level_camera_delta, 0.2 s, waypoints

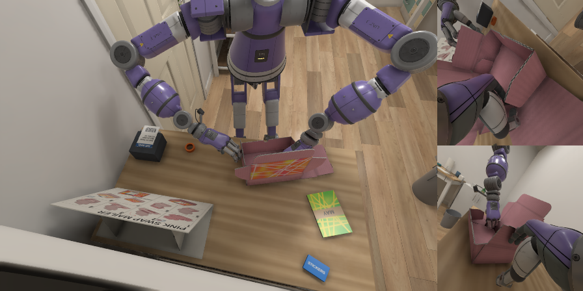R -28 737 423, 38 90 -22, 78 -43 -45, 74, tips 15 3 125, 21 89 126, 3 95 124, -12 91 122. L 226 817 379, 17 87 -46, 99 -15 7, 0, tips 24 -34 107, 20 -48 105, 7 -45 63, -10 -43 56. Base. Camera 828, -8 84 53, 100 10 0

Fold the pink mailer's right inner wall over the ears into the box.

R517503509499516504506t500497500i500507499m501500500r500504500 L500501500500500500500t501480487i502510494m500500500r500500500 B500500500
